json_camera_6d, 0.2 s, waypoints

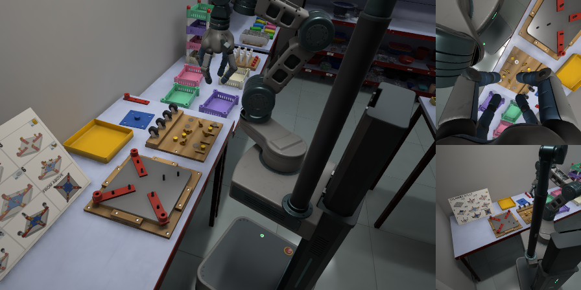R -10 -235 972, -9 77 63, -85 -39 36, 50, tips 0 -34 157, 35 0 157, 0 35 157, -35 0 157. Base. Camera 754, 9 -77 -63
{"arm": {"position": [-0.010, -0.235, 0.972], "rotation": [-0.525, 0.503, -0.687, -0.846, -0.394, 0.359], "gripper": 0.050, "thumb": [0.000, -0.034, 0.157], "index": [0.035, 0.000, 0.157], "middle": [0.000, 0.035, 0.157], "ring": [-0.035, 0.000, 0.157]}, "base": [0.000, 0.000, 0.000]}

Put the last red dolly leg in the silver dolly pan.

{"arm": {"position": [-0.011, -0.235, 0.971], "rotation": [-0.525, 0.503, -0.687, -0.847, -0.393, 0.359], "gripper": 0.051, "thumb": [0.000, -0.035, 0.157], "index": [0.035, 0.000, 0.157], "middle": [0.000, 0.035, 0.157], "ring": [-0.035, 0.000, 0.157]}, "base": [0.030, 0.001, 0.098]}
